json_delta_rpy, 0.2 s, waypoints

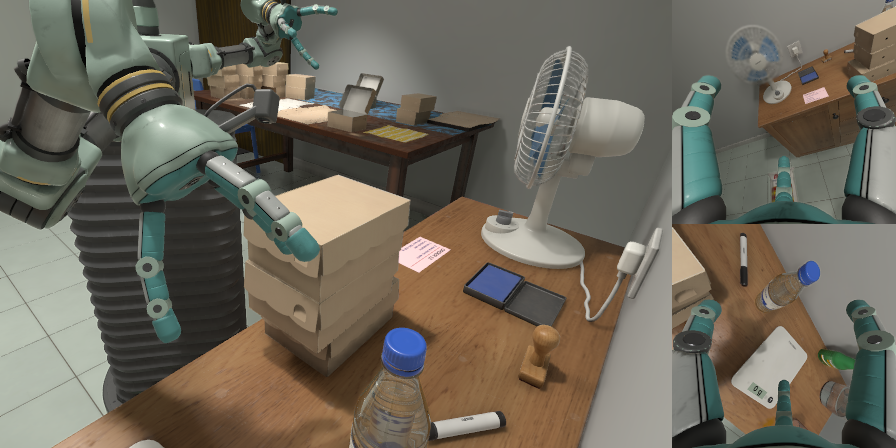R 246 -817 272, 50 -43 -75, -43 -88 21, 142, tips 0 -82 147, 71 41 147, -71 41 147. L 432 18 435, 58 -75 -31, -77 -64 10, 142, tips 0 82 147, 71 -41 147, -71 -41 147. Camera 246 -1106 463, 21 87 -45, 98 -21 6

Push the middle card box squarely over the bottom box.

{"right": {"position": {"x": -24.7, "y": -0.5, "z": -61.9}, "rotation": {"roll": 0.9, "pitch": -0.7, "yaw": 0.0}, "middle": {"middle_x": 0.1, "middle_y": -0.1, "middle_z": 0.0}}, "left": {"position": {"x": 0.3, "y": 0.2, "z": 0.2}, "rotation": {"roll": -0.1, "pitch": 0.0, "yaw": 0.0}}}
